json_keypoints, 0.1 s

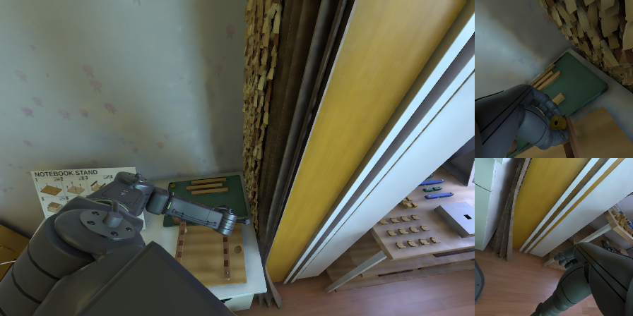R 223 -260 733, -9 -3 -100, 95 29 -10, 81, tips 13 -10 103, 18 89 104, 3 90 105, -11 90 102, -24 88 86. L 402 315 841, 0 0 -100, -65 -76 0, 20, tips 13 -22 104, 19 -55 105, 5 -55 105, -8 -34 55, -18 -33 50. Base. Head 35 45. Camera 118 47 1596, 58 41 -70, 58 -81 0
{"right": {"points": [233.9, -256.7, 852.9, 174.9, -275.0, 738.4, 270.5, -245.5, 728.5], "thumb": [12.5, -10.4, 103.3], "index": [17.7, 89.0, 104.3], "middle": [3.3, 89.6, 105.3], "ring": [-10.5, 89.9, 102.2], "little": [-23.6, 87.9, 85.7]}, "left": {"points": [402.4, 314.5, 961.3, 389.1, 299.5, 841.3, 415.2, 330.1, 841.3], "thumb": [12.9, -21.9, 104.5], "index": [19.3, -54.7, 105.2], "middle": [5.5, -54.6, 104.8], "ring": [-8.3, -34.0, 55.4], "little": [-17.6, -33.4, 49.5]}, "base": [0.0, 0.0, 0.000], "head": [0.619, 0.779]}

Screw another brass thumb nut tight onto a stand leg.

{"right": {"points": [233.7, -256.8, 852.9, 174.8, -275.2, 738.4, 270.4, -245.6, 728.6]}, "left": {"points": [401.7, 314.6, 961.8, 391.3, 310.6, 841.8, 411.7, 319.4, 841.8], "thumb": [13.9, -39.9, 98.5], "index": [18.3, -46.7, 102.2], "middle": [4.4, -47.6, 101.8], "ring": [-8.3, -33.7, 52.5], "little": [-17.6, -33.4, 47.6]}, "base": [0.0, -0.1, 0.000], "head": [0.617, 0.779]}
